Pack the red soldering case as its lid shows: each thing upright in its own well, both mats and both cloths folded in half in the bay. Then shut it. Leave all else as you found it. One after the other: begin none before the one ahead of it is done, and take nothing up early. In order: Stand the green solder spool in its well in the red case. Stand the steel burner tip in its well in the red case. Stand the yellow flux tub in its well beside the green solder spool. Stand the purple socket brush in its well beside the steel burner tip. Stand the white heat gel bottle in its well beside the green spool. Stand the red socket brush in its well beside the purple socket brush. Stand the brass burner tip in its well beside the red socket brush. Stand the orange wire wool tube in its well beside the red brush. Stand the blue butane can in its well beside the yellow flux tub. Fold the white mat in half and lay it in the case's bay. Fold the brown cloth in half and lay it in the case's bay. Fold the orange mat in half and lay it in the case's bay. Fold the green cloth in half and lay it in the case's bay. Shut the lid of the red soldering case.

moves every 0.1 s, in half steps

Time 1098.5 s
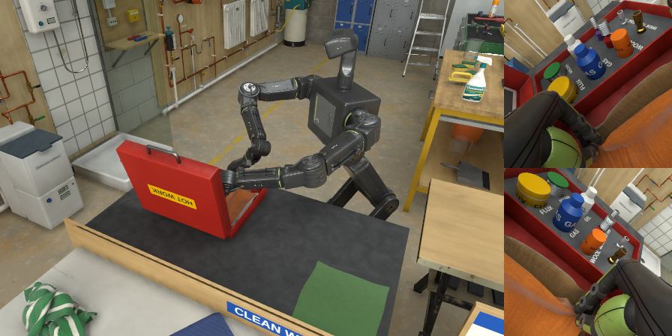C534 R482738567498600496406500534000t513535625i523546624m508550626r490543556l478542551e496659629 L461738526505600507583500444000t513463623i523452625m506449623r490457556l478458551e550671495

R495504505 L497504505
hold
hold
hold
R502490501 L502490501
R504484501 L504484501
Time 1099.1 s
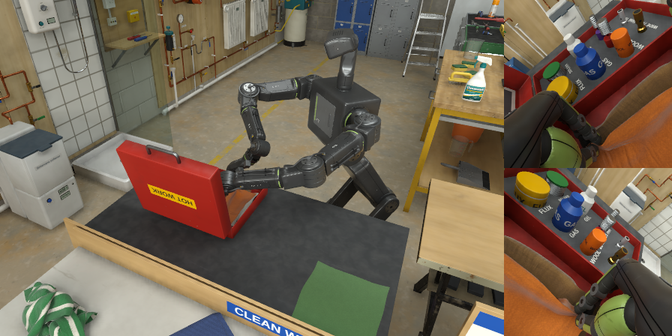C534 R482738567498600496406500534000t513535625i523546624m508550626r490543556l478542551e496659630 L461738526505600507583500444000t513463623i523452625m506449623r490457556l478458551e550671496

R504480501 L504478501
R506478498 L506478500
R506476498 L506476500
R508476498 L508474500
R508476500 L508476498
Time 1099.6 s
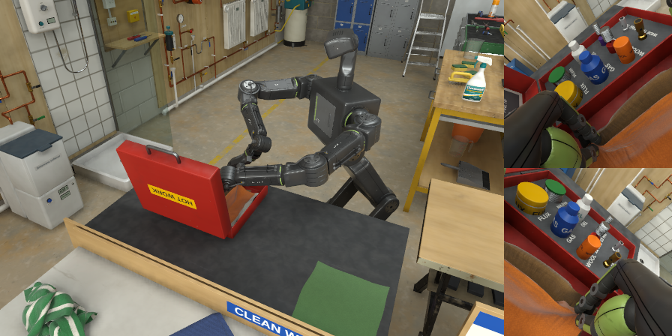C534 R483732566498600496406500534000t513535625i523546624m508550626r490543556l478542551e496656630 L462732525505600507583500444000t513463623i523452625m506449623r490457556l478458551e551668493

R510480499 L510478497
R508484498 L508482500
R506486498 L508486500
R504490501 L504492501
L502494501
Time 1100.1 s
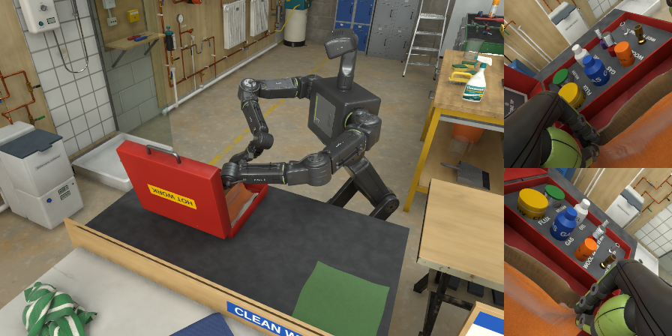C534 R485729565498600496406500534000t513535625i523546624m508550626r490543556l478542551e496655630 L464728524505600507583500444000t513463623i523452625m506449623r490457556l478458551e553666491

hold
hold
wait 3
R497504505 L499504504
R493510506 L495510505
R491516506 L492514508
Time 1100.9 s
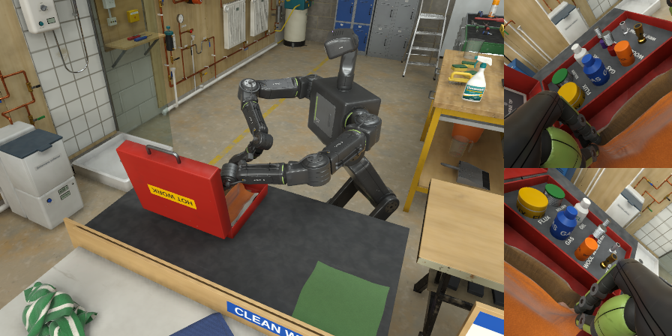C534 R484730566498600496406500534000t513535625i523546624m508550626r490543556l478542551e496655630 L463730525505600507583500444000t513463623i523452625m506449623r490457556l478458551e552667492

R492516508 L490516509
R490518509 L490518509
R490518509 L492518508
R490516509 L492516508e484508517
R490516509e499506502 L490514509e482508519
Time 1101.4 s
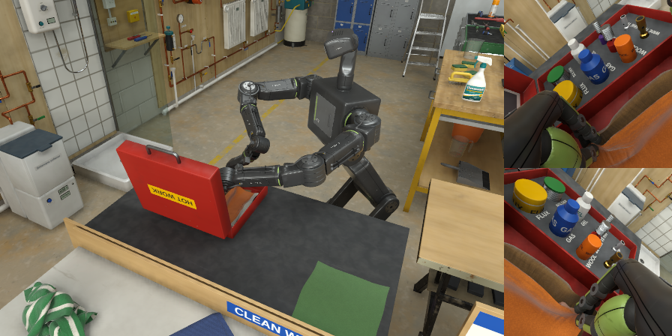C534 R481735567498600496406500534000t513535625i523546624m508550626r490543556l478542551e496659631 L461734526505600507583500444000t513463623i523452625m506449623r490457556l478458551e549670496

R490516509 L490514509e483512521
R489514507 L491514506
R491516506 L493514506
R495512505 L495512505
L497504505
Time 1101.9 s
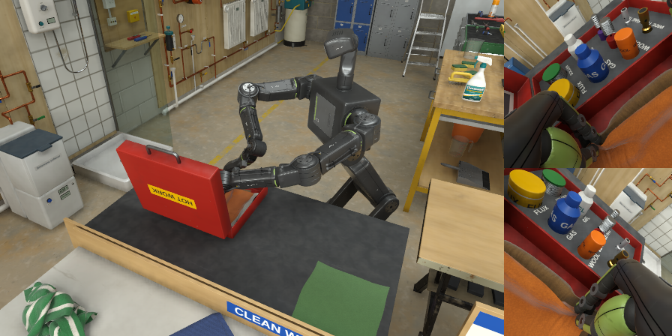C534 R478740569499600496406500534000t513535625i523546624m508550626r490543556l478542551e496660632 L458739528505600507583500444000t513463623i523452625m506449623r490457556l478458551e546673500

R501498502
R501498502
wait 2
Lt503485495
Rt503517495i500499500m498497497r500499502l500499501 Lt503491497i499504498m500499500r500501502l500501501
Rt502503498i501509502m499508499r500499504l501498505 Lt502502500i501491501m500491501r500501503l501502505
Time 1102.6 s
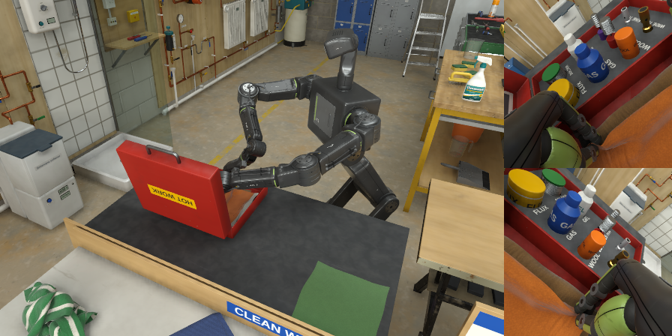C534 R478740569498600496406500534000t514535625i523547624m507550626r490543556l478542551e495660632 L457740528505600507583500444000t513463623i523451625m506449623r490457556l478458551e546673500

Rt502493499i502517502m499515500r500497507 Lt502509501i501484500m500485502r500502508l501503506
Rt501490499i501519500m500515500r500498508l501498507 L502496501500502500500t501512502i501483500m500486502r500501505l501502507
Ri500515499r500499505l500499504 Lt500509502i500488500
Ri499507499m500504500r500500502 L503498503500500500500i500495500m500498500r500500502
Rr500500501l500500501
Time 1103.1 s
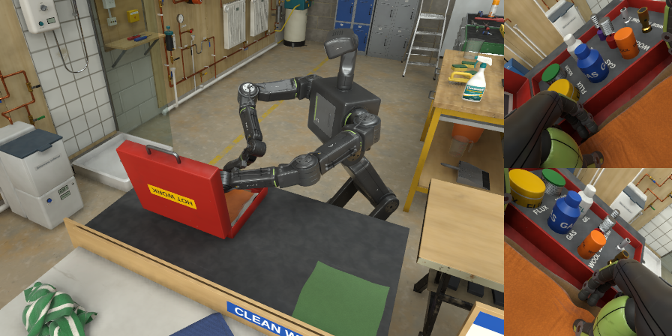C534 R478740569498600496406500534025t515527624i524567625m507567625r490540565l479539559e495660632 L457740528505600507582500443024t515473625i524434625m506433625r490459563l479461559e546673500

Lr500500502
Rt500500501 Lr500500502
hold
Lr500501501
R502496501 L502496501
R502490501 L502488501
R502480501 L502480501
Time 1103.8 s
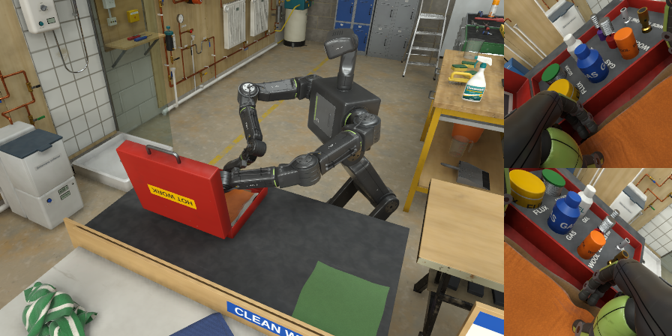C534 R478739569498600496406500534025t515527625i523566625m506567625r490540566l479539559e495660632 L457739528505600507582500443024t515473625i524434625m506434625r490460566l479461559e546673500

R502472501 L502472501
R502468501 L502466501
R502462501 L503460503
R502458501 L503458503
R502460501 L502458501
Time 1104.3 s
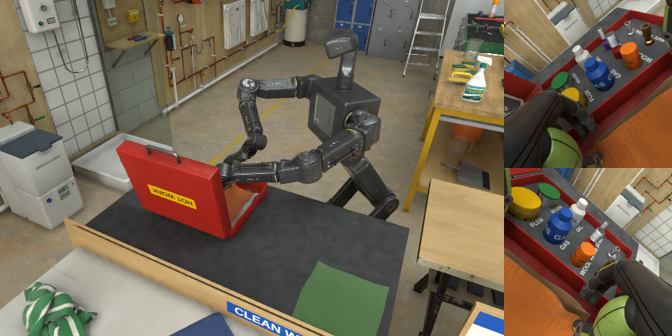C534 R478731568498600496406500534025t515527625i523566625m506567625r490540566l479539559e495655634 L458731528505600507582500443024t515473625i524434625m506434625r490460566l479461559e547668498

R502468501 L504466501
R501480502e502482499 L502480501
Re502492499 Le497494505
R502498501 L503498503
hold
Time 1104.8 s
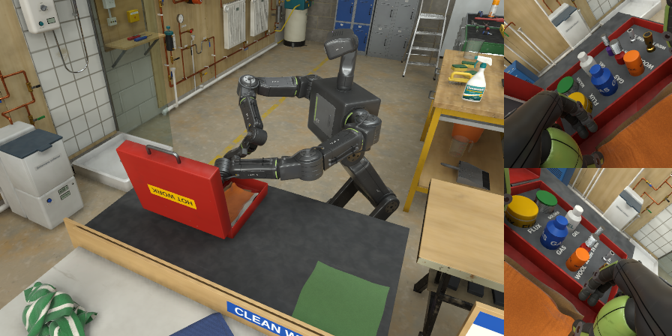C534 R479726569498600496406500534025t515527625i523566625m506567625r490540566l479539559e495652634 L458726528505600507582500443024t515473625i524434625m506434625r490460566l479461559e547665497

R502496501500498500500 L504496501
R504486505500494500500 L513486501500494500500
R506474509500490500500 L521474501500488500500
R509466510498484501500 L531464500500484500500
R509460512500482500500 L538458502500482500500
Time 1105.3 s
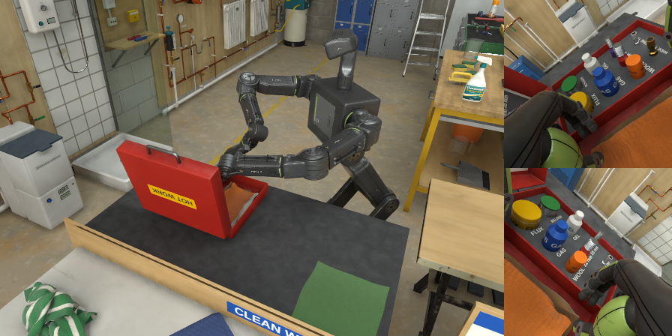C534 R479723569499600496404500528025t515527625i523566625m506567625r490540566l479539559e495649638 L461722527505600507586500448024t515473625i524434625m506434625r490460566l479461559e552661492

R508458514500478500500 L544458502500478500500
R508460514500476500500 L546458502500476500500e540448471
R503466518500474500500 L542466503498474501500e535450478
R499476519500474500500 L539476506498474501500e531460483
R496484518500474500500 L538482508498474501500
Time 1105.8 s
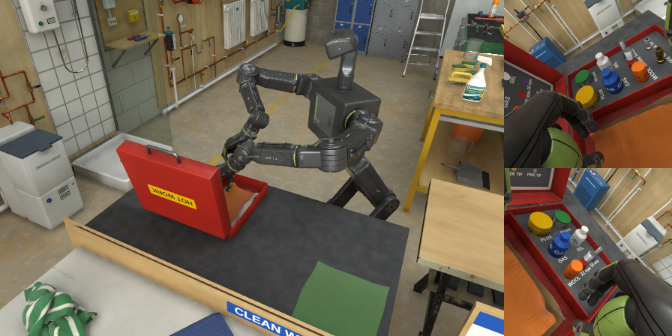C534 R481713573499600496400500506025t515527625i523566625m506567625r490540566l479539559e495643648 L472713527502600507595500468024t515473625i524434625m506434625r490460566l479461559e562648484

R494486516500474500500 L538484508498472501500
R494486516500474500500e503490541 L540488510498472501500
R494486516500474500500e504490538 L540488510498474501500
R495488514500474500500e504496536 L537486513498474501500
R495488512500476500500e503498534 L534486511498474499500
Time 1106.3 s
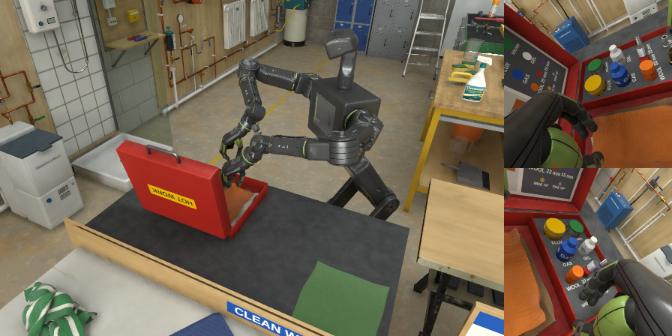C534 R479709577501600497402500479025t515527625i523566625m506567625r490540566l479539559e495641659 L484709530500600506600501495024t515473625i524434625m506434625r490460566l479461559e568641482

R494490510500478500500 L532488512499478498500
R496490507498480501500 L528490511500482500500
R497492505498484501500 L523492510498484501500
R499492504500490500500 L519492507498488501500
R501494502500494500500 L510494506500494500500e497490505
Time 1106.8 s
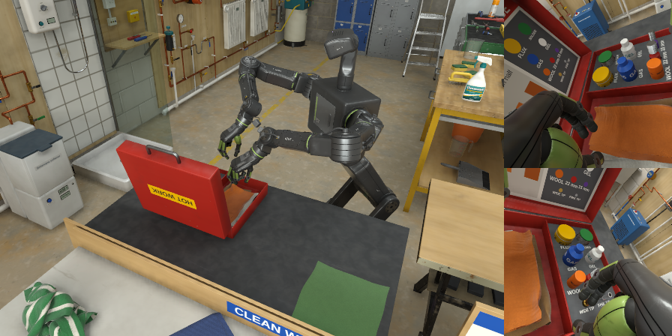C534 R478708579501600497407500463025t515527625i523566625m506567625r490540566l479539559e496641665 L490707532499600504599501512024t515473625i524434625m506434625r490460566l479461559e570639482

R501496502
hold
hold
hold
B500501505
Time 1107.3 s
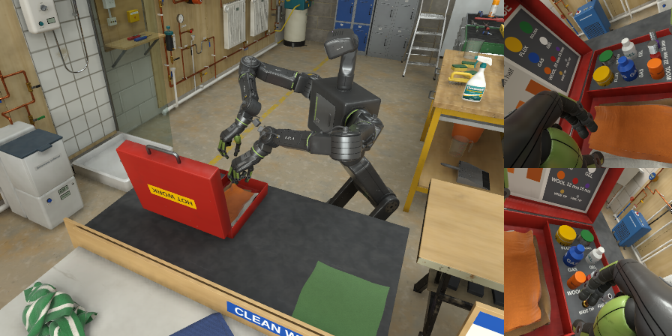C534 R477707579501600496408500462025t515527625i523566625m506567625r490540566l479539559e496641666 L491707532499600505599500513024t515473625i524434625m506434625r490460566l479461559e570638482

B500503515
B499506526
B498509536
B498511546
B498512555
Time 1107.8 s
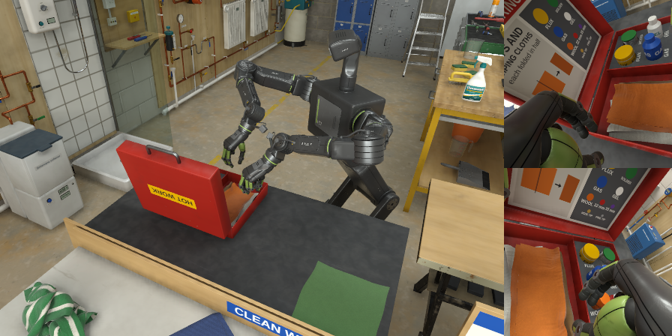C534 R483707562502600496413500452025t515527625i523566625m506567625r490540566l479539559e492641651 L501707517499600504597500524024t515473625i524434625m506434625r490460566l479461559e585638476

B498513561
B497515567
B497516573
B496517576
B496518578
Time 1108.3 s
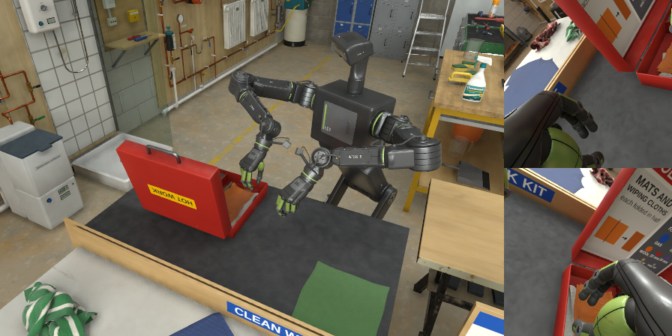C534 R505707522503600497430500428025t515527625i523566625m506567625r490540566l479539559e488641614 L536707484497600504586500551024t515473625i524434625m506434625r490460566l479461559e624638470

B497518577
B497517576
B496516573
B497515570
B498514563
